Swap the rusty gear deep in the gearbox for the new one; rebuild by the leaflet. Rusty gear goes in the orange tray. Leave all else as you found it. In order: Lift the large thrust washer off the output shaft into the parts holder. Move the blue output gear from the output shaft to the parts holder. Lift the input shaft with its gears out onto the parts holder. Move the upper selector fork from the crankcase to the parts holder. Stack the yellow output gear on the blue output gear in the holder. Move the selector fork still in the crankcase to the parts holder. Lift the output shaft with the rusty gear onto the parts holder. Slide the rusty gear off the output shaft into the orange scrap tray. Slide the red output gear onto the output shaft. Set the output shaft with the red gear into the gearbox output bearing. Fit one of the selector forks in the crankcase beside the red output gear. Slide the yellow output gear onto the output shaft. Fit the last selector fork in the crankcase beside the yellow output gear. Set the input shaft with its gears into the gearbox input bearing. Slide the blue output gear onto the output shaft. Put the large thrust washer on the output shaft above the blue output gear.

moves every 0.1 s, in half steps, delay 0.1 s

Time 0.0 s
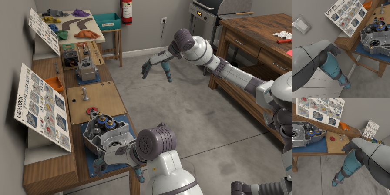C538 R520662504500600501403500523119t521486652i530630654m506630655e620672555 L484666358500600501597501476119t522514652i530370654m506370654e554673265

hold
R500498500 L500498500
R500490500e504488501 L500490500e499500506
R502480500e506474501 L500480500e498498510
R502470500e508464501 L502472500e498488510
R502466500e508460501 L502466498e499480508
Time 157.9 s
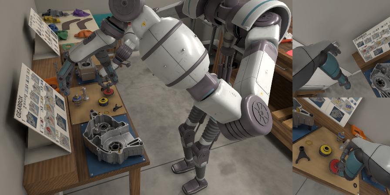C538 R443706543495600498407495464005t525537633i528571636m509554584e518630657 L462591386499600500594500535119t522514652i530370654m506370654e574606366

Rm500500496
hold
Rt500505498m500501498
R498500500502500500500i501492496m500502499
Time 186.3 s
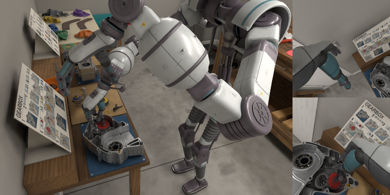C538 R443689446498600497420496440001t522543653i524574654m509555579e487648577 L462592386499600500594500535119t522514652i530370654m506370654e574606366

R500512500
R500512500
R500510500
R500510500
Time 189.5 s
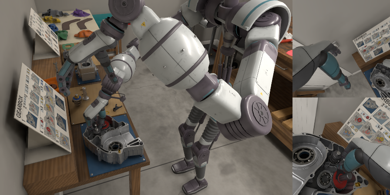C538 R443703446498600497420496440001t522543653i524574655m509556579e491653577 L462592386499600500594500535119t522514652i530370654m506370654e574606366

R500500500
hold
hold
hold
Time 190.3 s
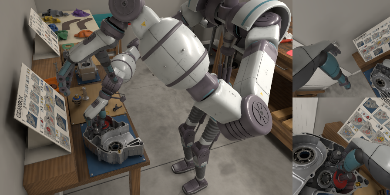C538 R443703446498600497420496440001t522543653i524574655m509556579e491653577 L462592386499600500594500535119t522514652i530370654m506370654e574606366

Ri500501500
hold
Rt500500499i500501500
Ri500501500
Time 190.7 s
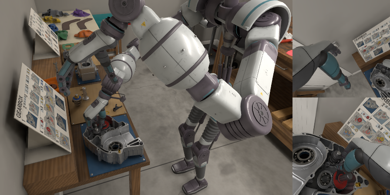C538 R443703446498600497420496440004t522541653i524576655m509556579e491653577 L462592386499600500594500535119t522514652i530370654m506370654e574606366

Rt500495500i499505500m500500501
Rt500494501m500501504
Rt500495500m500500506
Rt500498500m500499510
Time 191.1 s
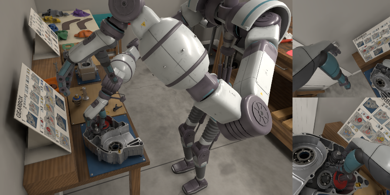C538 R443703446498600497420496440012t522535653i523581655m509556583e491653577 L462592386499600500594500535119t522514652i530370654m506370654e574606366

R500492500
R500476500m500500503
R500454500m499500503
R500434500
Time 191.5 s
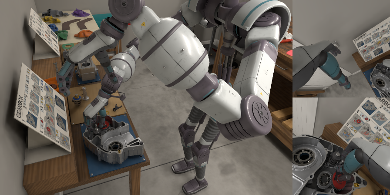C538 R443698446498600497420496440013t522535653i523581655m509555590e490651577 L462592386499600500594500535119t522514652i530370654m506370654e574606366

R500432500
R500444500m500500501
R500468500
R500488500m500500501
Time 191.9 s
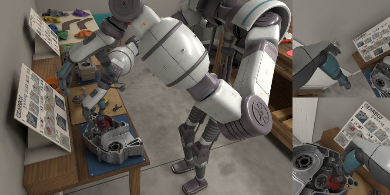C538 R443686446498600497420496440012t522535653i523581655m508554592e487648577 L462592386499600500594500535119t522514652i530370654m506370654e574606366

R500498500e496492501
hold
hold
hold
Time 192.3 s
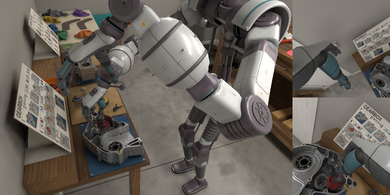C538 R443686446498600497420496440012t522535653i523581655m508554593e486647577 L462591386499600500594501535119t522514652i530370654m506370654e574606366

R500500500
hold
Rt499495501i500507501m500500505
Rt499481503i501523503m499506527
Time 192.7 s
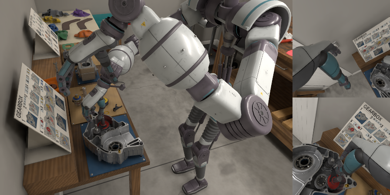C538 R443686446498600497420496440013t522534653i523581655m508554593e486647577 L462592386499600500594500535119t522514652i530370654m506370654e574606366

Rt499464501i501533501m498535552
Rt501461498i504535498m497565551
Rt501471496i506526496m499560529
Rm500540507
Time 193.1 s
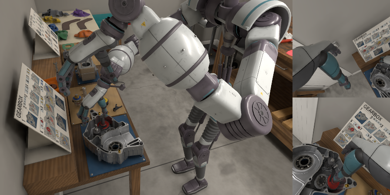C538 R443686446498600497420496440096t521495654i526621656m505603653e486647577 L462592386499600500594500535119t522514652i530370654m506370654e574606366

Rm500518500
hold
Rt500501501i501498501m500497500
R499496506500498500500t500505501i500494501m500492500
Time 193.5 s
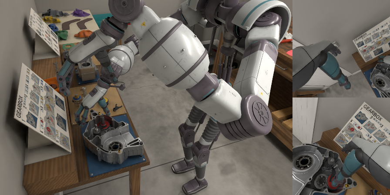C538 R443686446498600497420496440119t522486652i529628654m506630654e486647577 L462592386499600500594500535119t522514652i530370654m506370654e574606366

R499492514502492500500t500508501i500491500m500489500
R499494528504480501500t500509501i500491500m500489500
R499500540504472499500t500510500i500491499m500489500
R497504550504466499500t500510500i500491500m500490500
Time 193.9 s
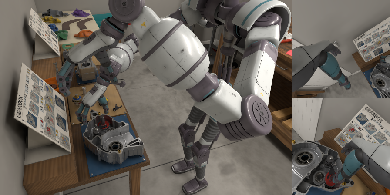C538 R443685451498600499428498430096t522498653i530615655m506614654e485644583 L462592386499600500594500535119t522514652i530370654m506370654e574606366

R496506554506464499500t500510500i500490500m500490500
R498506555506462499500t500510500i500490500m500490500
R499506553506462499500t500511500i500489500m500489500
R499506553506462499500t500511500i500490500m500490500
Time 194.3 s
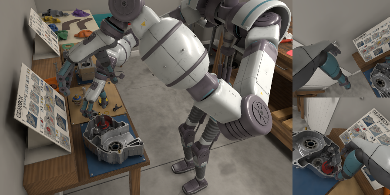C538 R443686461497600502447501415073t522509653i530604655m506603655e485641592 L462592386499600500594500535119t522514652i530370654m506370654e574606366

R499506553507462497500t500510500i500495500m500495500e492466545
R498506555507462497500t500503500i500496500m500497500
R496506554506462499500t500502500i500497500
R498506555506462499500t500499500i500499500
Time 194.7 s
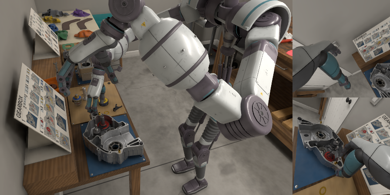C538 R442687473496600506472505404056t522519653i530596655m506595655e483634602 L462592386499600500594500535119t522514652i530370654m506370654e574606366

R499504553507464497500t500505500i500497500m500498500
R498506555507464497500t500501500i500499500m500499500
R501506553508462499500t500502500i500498500
R498508555508462499500i500501500m500501500
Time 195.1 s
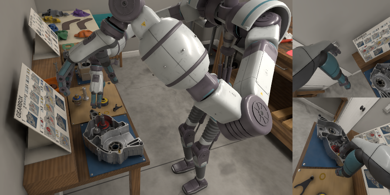C538 R442689484494599509499509400052t522521653i529593655m506593654e484630609 L462592386499600500594500535119t522514652i530370654m506370654e574606366

R499506553507462497500
R498506555509462497500
R498504555508464499500
R499506553508464499500e498482514
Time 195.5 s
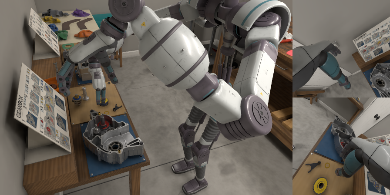C538 R442690497490599513529515406052t522521653i529594655m506594655e484627614 L462592386499600500594500535119t522514652i530370654m506370654e574606366

R501506551508462499500
R500506547508462499500
R499508540508464499500
R498510532508464499500
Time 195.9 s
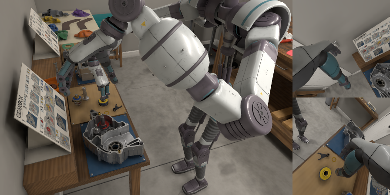C538 R442691507486598514553520418052t522521653i529594655m506594655e484625616 L462592386499600500594500535119t522514652i530370654m506370654e574606366

R501510527509464497500
R501518529506472499500
R500528535504482499500
R499548536
